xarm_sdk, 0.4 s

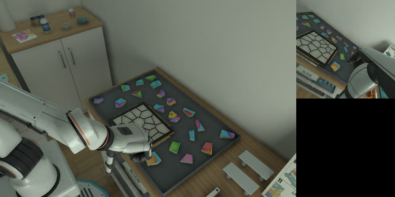R 371 -237 158, 0 0 -100, 100 0 0, 100, tips 21 -16 175, 22 148 176, 9 62 108, -15 56 100, -31 53 100. Base. Camera 194 -623 807, 41 61 -68, 82 -58 -3
arm.set_servo_cartesian([370.9, -236.9, 157.9, -180.0, 0.0, 89.9])
arm.set_gripper_position(621)
arm.move_thumb(21.4, -15.7, 175.2)
arm.move_index(21.5, 148.1, 176.0)
arm.move_middle(8.7, 62.2, 108.4)
arm.move_ring(-14.9, 56.2, 99.9)
arm.move_little(-30.7, 52.8, 100.0)
base.move(0.0, 0.0, 0.0)

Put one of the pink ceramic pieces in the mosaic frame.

arm.set_servo_cartesian([371.1, -236.9, 160.0, -180.0, 0.0, 90.0])
arm.set_gripper_position(551)
arm.move_thumb(21.4, -9.3, 176.2)
arm.move_index(21.4, 134.1, 177.9)
arm.move_middle(8.7, 61.7, 105.8)
arm.move_ring(-13.8, 56.5, 94.0)
arm.move_little(-29.9, 55.5, 84.8)
base.move(-0.1, 0.1, 0.0)
